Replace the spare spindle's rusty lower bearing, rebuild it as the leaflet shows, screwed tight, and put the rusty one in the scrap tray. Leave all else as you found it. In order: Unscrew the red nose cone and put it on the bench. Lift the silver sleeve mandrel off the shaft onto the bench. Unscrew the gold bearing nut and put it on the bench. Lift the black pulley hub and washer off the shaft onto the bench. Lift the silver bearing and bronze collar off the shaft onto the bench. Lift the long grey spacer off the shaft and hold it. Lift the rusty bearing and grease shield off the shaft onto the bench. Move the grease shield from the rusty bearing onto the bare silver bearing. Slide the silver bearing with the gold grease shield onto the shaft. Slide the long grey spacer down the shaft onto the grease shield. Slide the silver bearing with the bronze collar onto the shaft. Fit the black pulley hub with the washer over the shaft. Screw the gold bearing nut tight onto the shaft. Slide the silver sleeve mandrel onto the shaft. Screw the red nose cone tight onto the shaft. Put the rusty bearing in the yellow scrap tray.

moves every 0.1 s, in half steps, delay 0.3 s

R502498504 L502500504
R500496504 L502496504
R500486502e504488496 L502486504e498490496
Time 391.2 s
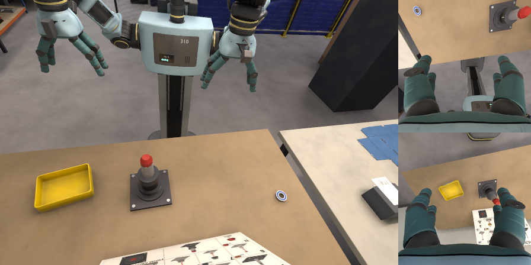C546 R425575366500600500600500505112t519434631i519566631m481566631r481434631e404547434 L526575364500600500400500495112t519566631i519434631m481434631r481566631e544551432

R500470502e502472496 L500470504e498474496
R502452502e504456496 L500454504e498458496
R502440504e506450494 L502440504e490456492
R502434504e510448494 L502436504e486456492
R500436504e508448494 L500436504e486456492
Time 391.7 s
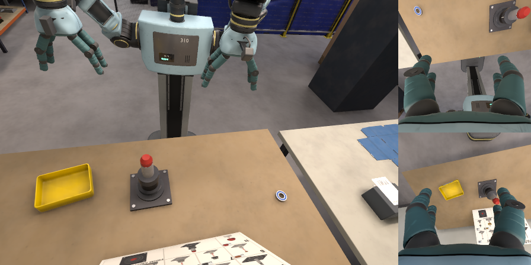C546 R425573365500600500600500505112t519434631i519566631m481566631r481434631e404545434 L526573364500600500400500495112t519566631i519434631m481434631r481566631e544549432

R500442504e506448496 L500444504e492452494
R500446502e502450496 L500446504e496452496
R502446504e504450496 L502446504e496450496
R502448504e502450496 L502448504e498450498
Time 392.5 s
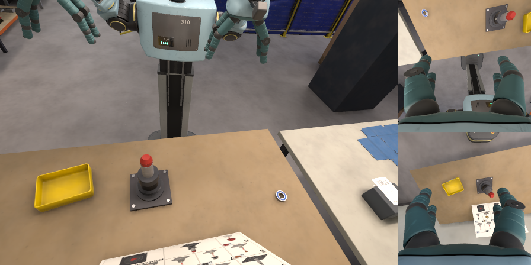C546 R425553366500600500600500505112t519434631i519566631m481566631r481434631e405527434 L526553364500600500400500495112t519566631i519434631m481434631r481566631e542532431

R502466502e496456498 L500466504e510450502
R502482504
hold
hold
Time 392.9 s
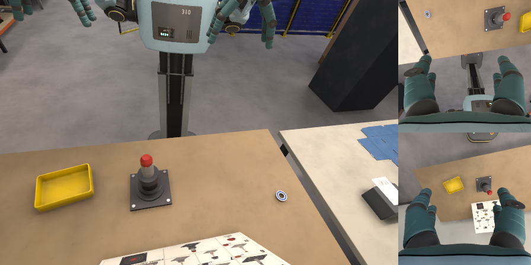C546 R425544365500600500600500505112t519434631i519566631m481566631r481434631e405518434 L526544364500600500400500495112t519566631i519434631m481434631r481566631e543522431

hold
hold
L502498506
B501500500
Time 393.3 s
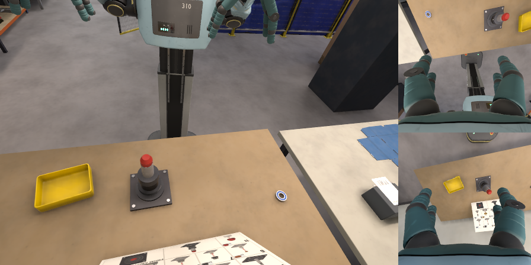C546 R425542366500600500600500505112t519434631i519566631m481566631r481434631e404514434 L526542364500600500400500495112t519566631i519434631m481434631r481566631e544518432

B506501496
L502500504 B516502491
B527504485
B536505480
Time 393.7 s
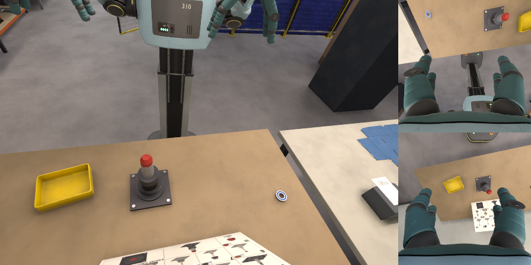C546 R425542365500600500600500505112t519434631i519566631m481566631r481434631e404514434 L526542364500600500400500495112t519566631i519434631m481434631r481566631e544518432

B543506476
B548506473
B550506472
B549506472
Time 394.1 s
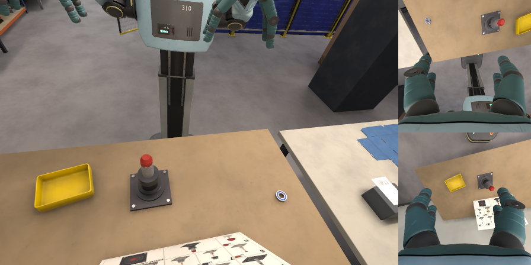C546 R422542359500600500600500501112t519434631i519566631m481566631r481434631e404514427 L522542353500600500400500499112t519566631i519434631m481434631r481566631e543518419

B545506474
B539506478
B531504483
B521503488
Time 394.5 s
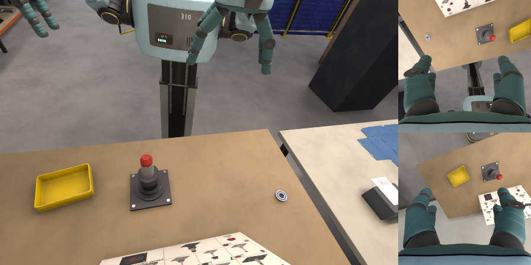C546 R415542343500600500600500493112t519434631i519566631m481566631r481434631e401514414 L514542329500600500400500507112t519566631i519434631m481434631r481566631e541518395

B510501494
hold
hold
hold
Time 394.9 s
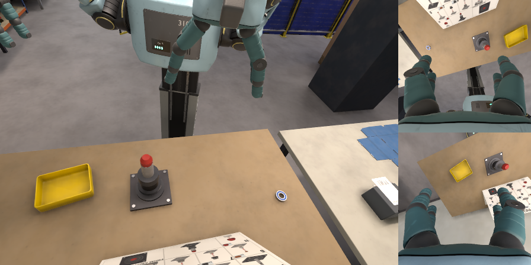C546 R409542333500600501599500488112t519434631i519566631m481566631r481434631e399514405 L508542314500600500401500512112t519566631i519434631m481434631r481566631e538517379

hold
hold
hold
hold
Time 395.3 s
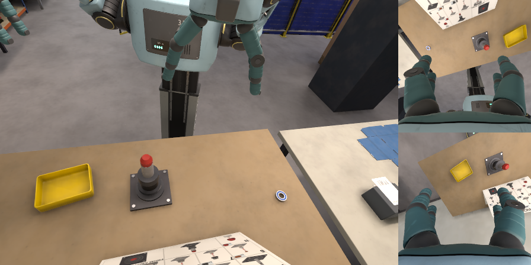C546 R409541334500600500599500488112t519434631i519566631m481566631r481434631e399514405 L507541315500600500401500512112t519566631i519434631m481434631r481566631e538518378

hold
R504516513500492500500t500503500i500497500m500497500r500503500 L494516513500518500500t500497500i500504500m500504500r500496500
R509538515500480500500t500512500i500488500m500488500r500512500e466516506 L484538515500538500500t500488500i500512500m500512500r500488500e528500497
R513574520500464500500 L467572520500570500500t500488500i500512500m500512500r500488500
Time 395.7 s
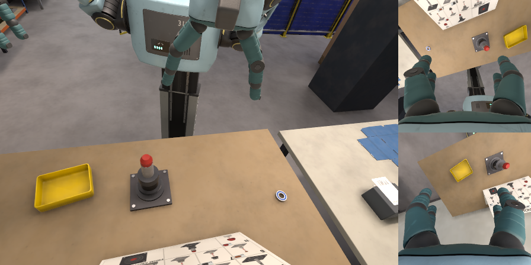C546 R409542333500600501599500488112t519434631i519566631m481566631r481434631e399514404 L507542313500600500401500512112t519566631i519434631m481434631r481566631e537518378

R517598528500450498500t500511500i500489500m500489500r500511500e428536520 L454596526500596500500t500489500i500511500m500511500r500489500
R520616535500440500500t500511499i500490499m500490499r500510499e424544521 L445612534500614500500t500489500i500511500m500511500r500489500
R521622539500436498500t500511500i500489500m500489500r500511500 L441616538500622502500t500489500i500511500m500511500r500489500
R523624539500436498500t500511500i500489500m500489500r500511500 L439618538500624502500t500489500i500511500m500511500r500489500
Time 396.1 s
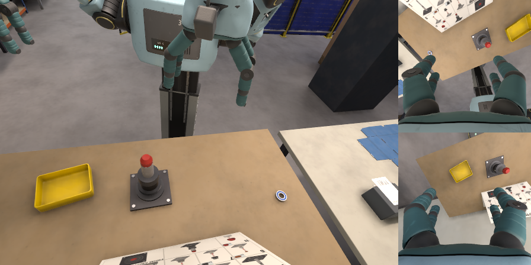C546 R410548335500600500600500498097t519444631i519557632m481557632r481443632e394516406 L505548315500600500405500531097t519556631i519443631m481443631r481557631e542517378

R523626539500436498500t500505500i500490500m500490500r500510500 L441620536500624502500t500500499i500500499m500500499r500500499
R525626538500436500500t500505500i500496500m500496500r500504500e453560500 L441622534500624502500t500493500i500512500m500512500r500488500e499542468
R523626539500436500500i500496500m500496500r500504500e459560497 L441622534500624502500t500496500i500504500m500504500r500496500e490546467
R522626537500436500500t500507499i500491499m500491499r500509499e467556495 L441622536500624502500i500505500m500505500r500495500e484548466
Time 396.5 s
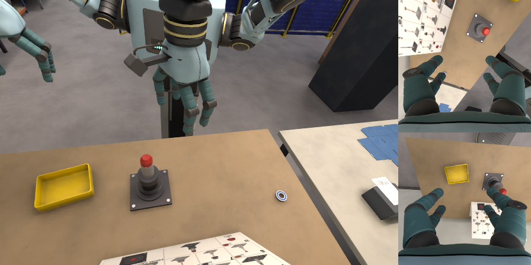C546 R413569340500600500594500534072t519457631i519545631m481545631r481455631e382523410 L495567321501600500447501585071t519543631i519455631m481455631r481545631e548520376

R520626537500436500500t500501500i500498500m500498500r500502500e475546494 L441620536500622502500t500491499i500512499m500512499r500488499e478556463
R523624539500436498500 L443620536500622502500t500499500i500501500m500501500r500499500e470558464
R522620537500440498500e480556487 L445614534502618502500t500502500
R519598531500450498500e484552488 L454596528500598502500i500495500m500495500r500505500
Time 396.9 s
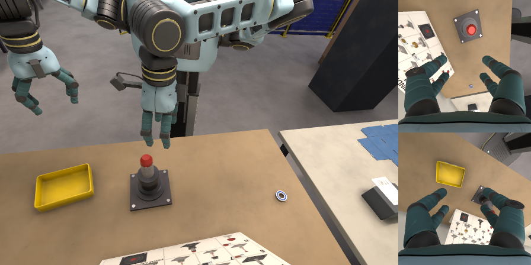C546 R417591346499600500575501567059t519463631i519538631m481538631r481462631e374533410 L484589326501600499519500598061t519538631i519461631m481461631r481539631e547527370

R514572522500464500500 L467570522500572502500t500502500
R509538515500480500500 L482540513500542502500
hold
hold
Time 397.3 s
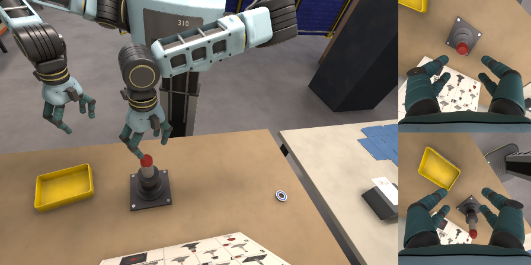C546 R420612352500600500546500589059t519462631i519538631m481538631r481462631e371541409 L474608332501600500577500563058t519538631i519463631m481463631r481536631e541537365

L503498504498500500500
hold
L502500502
hold
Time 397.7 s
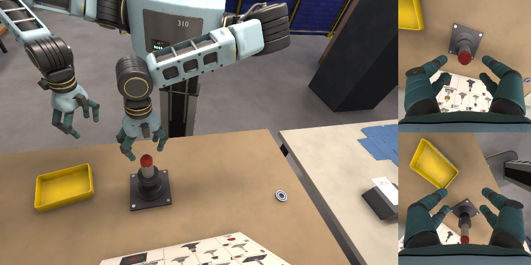C546 R421617354500600500538500593060t519462631i519538631m481538631r481462631e370544408 L472614333500600500588500548059t519538631i519462631m481462631r481538631e540540364

hold
L505498503
R505498503
L505498503
hold
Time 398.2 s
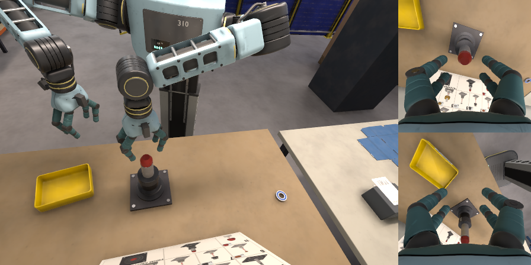C546 R421617354500600500538500593060t519462631i519538631m481538631r481462631e370544408 L472614333500600500588500548060t519538631i519462631m481462631r481538631e540540364

hold
hold
L504516501t500489500i500511500m500511500r500489500
L504536499t500493499i500511499m500511499r500489499
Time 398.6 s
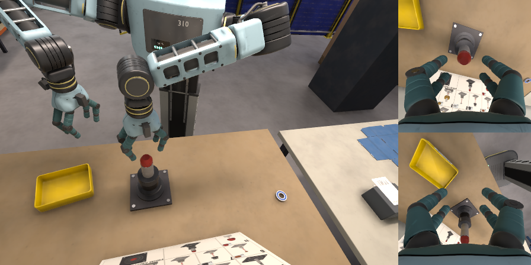C546 R421617354500600500538500593060t519462631i519538631m481538631r481462631e370544408 L472614333500600500588500548060t519538631i519462631m481462631r481538631e540540364

L504560499502500500500t500497500i500504500m500504500r500496500
L502570500t500498500i500502500m500502500r500498500
L502560502t500488498i500517496m500517496r500483496
L502540502t500496500i500503500m500503500r500497500
Lt500491498i500514497m500514497r500486497
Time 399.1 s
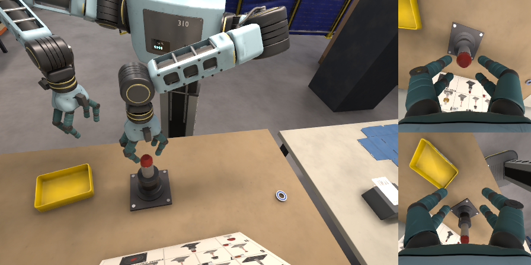C546 R421617354500600500538500593060t519462631i519538631m481538631r481462631e370544408 L472619333500600500588500548044t519531631i519470631m481470631r481529631e540542363

Lt500503501i500494501m500494501r500506501
Lt500503501
Lr500508502
Li500496501m500496501
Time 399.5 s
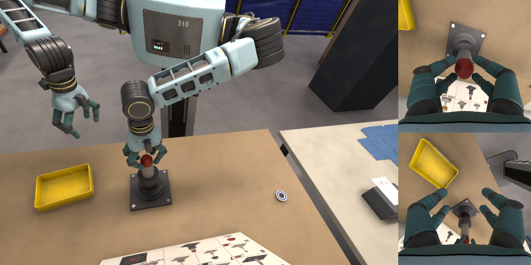C546 R421617354500600500538500593060t519462631i519538631m481538631r481462631e370544408 L472627333500600501588499548029t519524630i519478630m481478630r481522630e539546362

Lt500494500i500505501m500505501r500495501
Lt500488500i500511500m500511500r500488500
Lt500488500i500512500m500512500r500488500
Lt500490500i500512500m500512500r500488500
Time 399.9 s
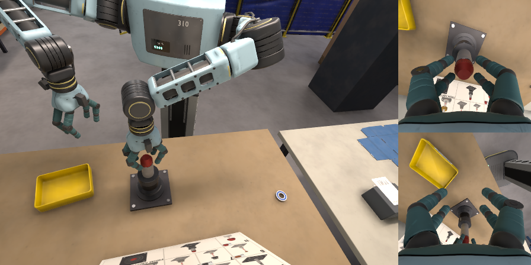C546 R421617354500600500538500593060t519462631i519538631m481538631r481462631e370544408 L472627333500600500588500548037t519527631i519473631m481473631r481527631e539546362

Lt500498499i500504499m500505499r500495498
Lt500496497i500508496m500510495r500491495
L502500502500492500500t500495496i500509495m500512494r500489494
L502498502498454500500m500511495e492490503
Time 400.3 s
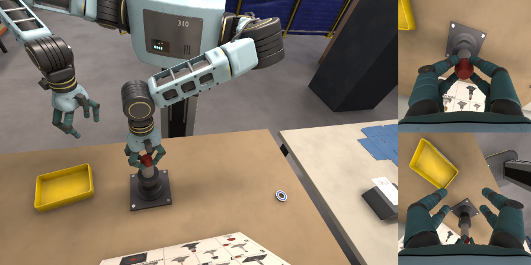C546 R421617354500600500538500593060t519462631i519538631m481538631r481462631e370544408 L472627333500600500588500548014t519514631i519484631m481483632r481516632e539546362

L502496502498408500500t500496499r500490496
L502496502498376500500
L502496502500362500500t500495499i500508497m500511496r500491497e485480509
L502496502500360500500t500494498i500509496m500513495r500489496
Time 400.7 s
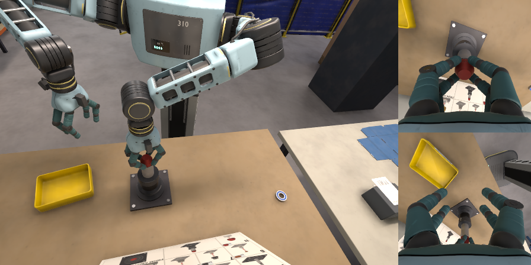C546 R421617354500600500538500593060t519462631i519538631m481538631r481462631e370544408 L472628333500600500584500554010t519513629i519487629m481484630r481514630e538546362

L502496502500358500500t500493497i500512495m500514494r500486494
L504496501498360500500e482476511
L504496501498360500500e487482508
L504496501498360500500
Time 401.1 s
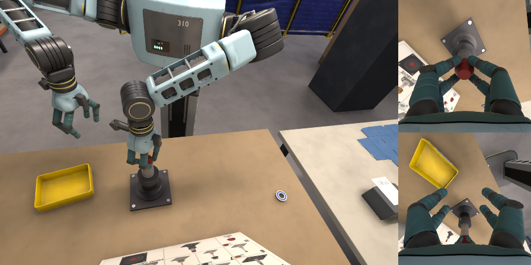C546 R421617354500600500538500593060t519462631i519538631m481538631r481462631e370543408 L472628332500600500523500597009t519512629i519487629m481485630r481514630e536543363

L504496501498360500500e498498500
L505496503500360500500
L505496503500360500500e500504498
L503496504500360500500
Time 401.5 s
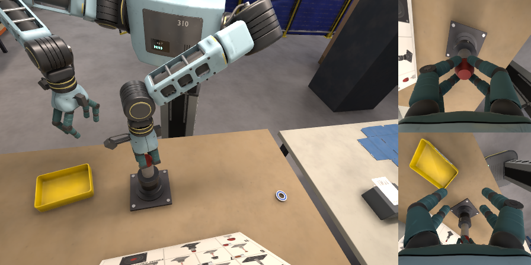C546 R421617354500600500538500592060t519462631i519538631m481538631r481462631e370543408 L472627332500600500443500582008t519512629i519487629m481486630r481514630e534539365

L503496504498360500500e500502500
L503496504498360500500
L503496504500360500500e504508497
L503496504500360500500
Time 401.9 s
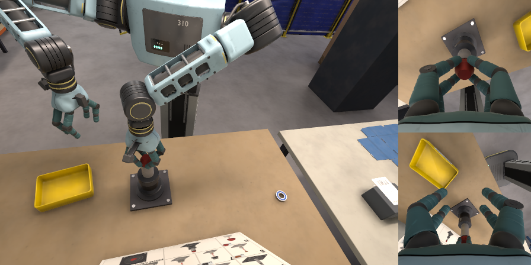C546 R421617354500600500538500593060t519462631i519538631m481538631r481462631e370543408 L472627332500600500401500513008t519512629i519488629m481486630r481514630e533539365

L503496504500360500500e501508496
L503496504500360500500
L503496504500360500500e501508496
L503496504500360500500
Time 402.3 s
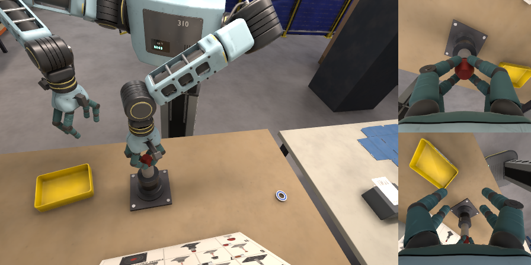C546 R421617354500600500538500593060t519462631i519538631m481538631r481462631e370543408 L472627332500600500424500435008t519512629i519488629m481486630r481514630e534538365

L503496504500360500500e500506498
L503496504500360500500
L502496502500360500500e500506498
L502496502500360500500e499508496
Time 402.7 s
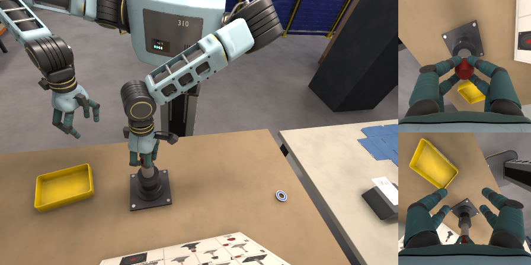C546 R421617354500600500538500593060t519462631i519538631m481538631r481462631e370543408 L472627332500600500497500400008t519512629i519488629m481486630r481514630e534538365

L502496502500368500500
L502496502500406502500e500504498
hold
hold
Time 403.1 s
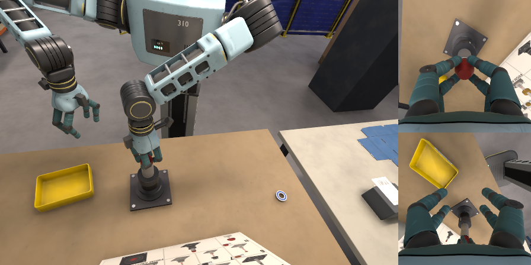C546 R421617354500600500538500593060t519462631i519538631m481538631r481462631e370543408 L472627332500600500572499430008t519512629i519488629m481486630r481514630e533538365

hold
L502496502500500500500t499497499i501506498m501507498r501491497
Lt499498499i501505498m501506498r501493497
L502496502500502500500t500499499i500502499m500502499r500498499
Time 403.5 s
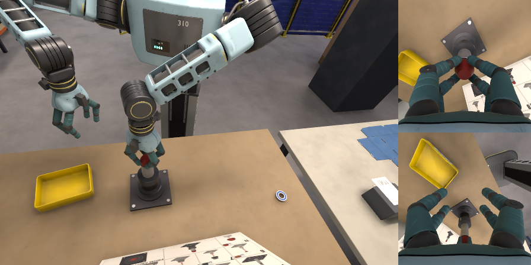C546 R421617354500600500538500593060t519462631i519538631m481538631r481462631e370544408 L472627332500600500594500465008t519512629i519487629m481486630r481514630e533538365

L502496502500506500500t500501500i500499500m500499500r500501500
L502496502500508500500t500503500i500497500m500497500r500503500
L502498502500516500500t500505500i500495500m500495500r500505500
L502498502500552500500t499508501i500493500m500493500r500507500
L502498502500592500500t499509502i500492501m500493501r500507501
L502500502500624500500t499506502m500497501r500504501
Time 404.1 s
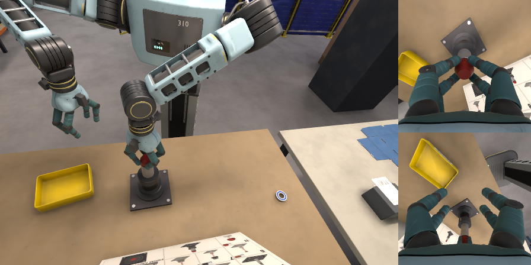C546 R421617354500600500538500593060t519462631i519538631m481538631r481462631e370544408 L472627332500600500593500463012t519513629i519485630m481484630r481516630e533538365

L502500502500634500500t500502501i500497501
L502500502500638500500
L503498504500638500500
L503500504500638500500
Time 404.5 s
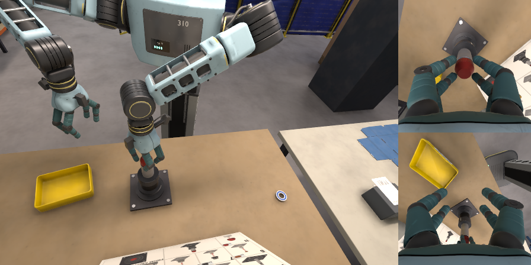C546 R421617354500600500538500593060t519462631i519538631m481538631r481462631e370544408 L472627332500600500568500427029t519523631i519478631m481477631r481523631e535541364

L503498504500638500500
L502500502500638502500
L502498502500638502500e507516495
L502500502500638502500
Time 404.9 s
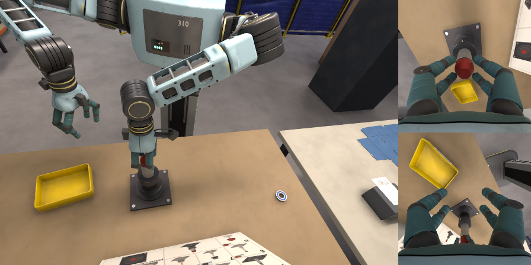C546 R421617354500600500538500593060t519462631i519538631m481538631r481462631e370544408 L472627332500600500492500400030t519523631i519476631m481477631r481523631e538545362

L503500504498638500500
L503500504498638500500
L502498502498638500500
L502498502500638500500
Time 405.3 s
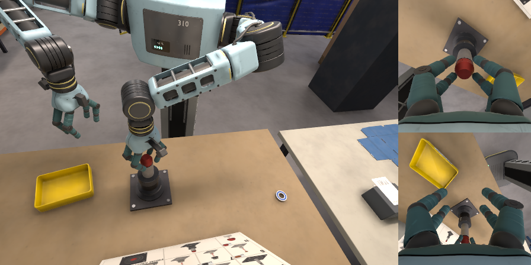C546 R421617354500600500538500593060t519462631i519538631m481538631r481462631e370543408 L472627332500600500422500438030t519523631i519476631m481477631r481523631e539548361

L504500501500638500500
L502500502500638500500
L502500502500638500500e502512498
L502498502500638500500
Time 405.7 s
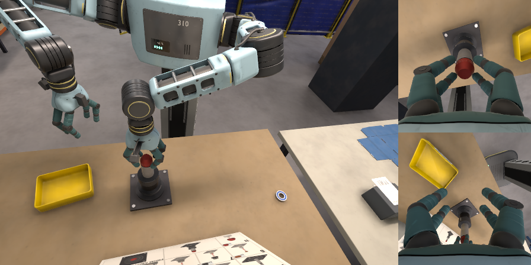C546 R421617354500600500538500593060t519462631i519538631m481538631r481462631e370543408 L472627332500600500401500516030t519523631i519476631m481477631r481523631e541551360

L502498502500638500500
L503498504500638500500
L503500504500638500500
L502500502500638500500
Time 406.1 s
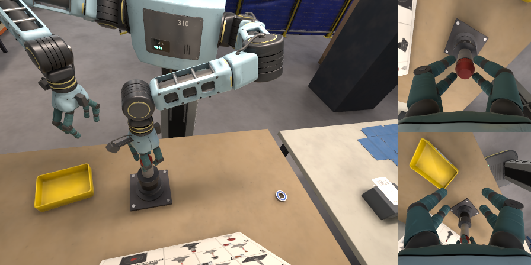C546 R421617354500600500538500593060t519462631i519538631m481538631r481462631e370543408 L472627332500600500445500583030t519523631i519476631m481477631r481523631e542554360

L502500502500638500500
L502498502500638500500e498510498
L502498502500632500500
L503498504500594500500
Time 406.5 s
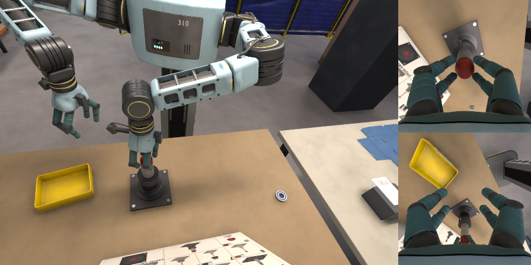C546 R421617354500600500538500593060t519462631i519538631m481538631r481462631e370543408 L472627332500600500524500597030t519523631i519476631m481477631r481523631e543556359

hold
hold
L502500502
L502500502500500500500
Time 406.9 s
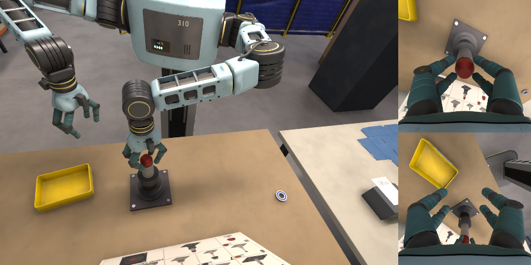C546 R421617354500600500538500593060t519462631i519538631m481538631r481462631e370543408 L472627332500600500584500554030t519523631i519476631m481477631r481523631e543557359

hold
Lt500494500i500506500m500506500r500494500
Lt500488500i500512500m500512500r500488500
Li500512500
Lt500497498i500505498m500506498r500494498
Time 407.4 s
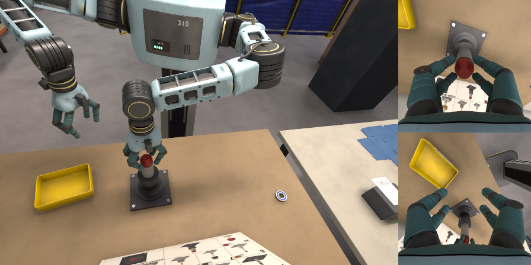C546 R421617354500600500538500593060t519462631i519538631m481538631r481462631e370543408 L472627332500600500587500548030t519523631i519477631m481477631r481523631e543558359

Lt500495497i500509496m500509496r500492496
Lt500493496i500512494m500511494r500489494
L502498502500492500500r500490495
L502496502500454500500i500510496m500509496r500492497
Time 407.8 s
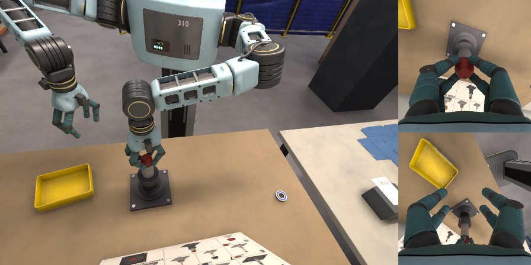C546 R421617354500600500538500593060t519462631i519538631m481538631r481462631e370543408 L472627332500600500587500549015t519515631i519483631m481485631r481515631e543558359

L501496504500410500500
L501496504500376500500e492488501
L501496504500364500500i500512495m500510496r500490496
L500496502500360500500t499492497i500513495m500512495r500488495
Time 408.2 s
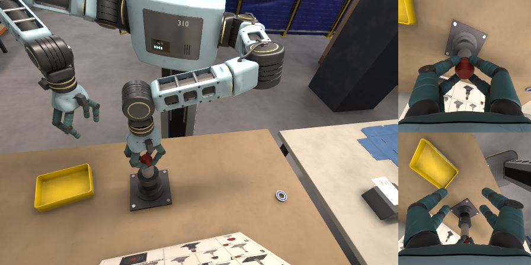C546 R421617354500600500538500593060t519462631i519538631m481538631r481462631e370543408 L472627332500600500580500560013t519514630i519485630m481487630r481514630e543558359

L500496502500360500500t499491497i500515494m500514494r500486494
L500496502500360500500
L500496502498360500500e494484503
L500496502498360500500
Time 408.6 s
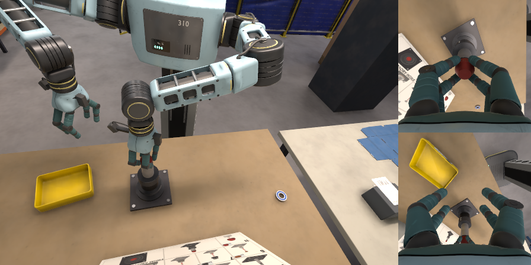C546 R421617354500600500538500593060t519462631i519538631m481538631r481462631e370543408 L472627332500600500512500599012t519514630i519485630m481487630r481513630e542556359

L500496502498360500500
L500496502500360500500
L502496502500360500500
L502496502500360500500
